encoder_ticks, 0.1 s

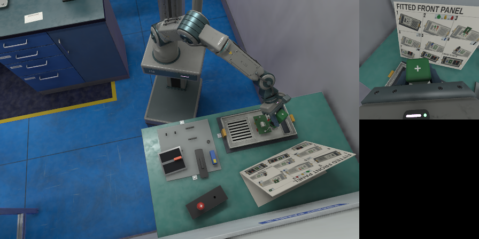R joints -38 40 35 89 -75 24 -114, 426 619 223, 42 57 -70, 81 -59 0, 42. Torso joints 543. Base. Camera 878 271 1176, -36 -10 -93, -19 98 -3
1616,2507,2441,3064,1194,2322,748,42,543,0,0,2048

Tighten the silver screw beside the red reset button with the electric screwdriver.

1611,2508,2434,3067,1184,2317,760,30,544,0,0,2048
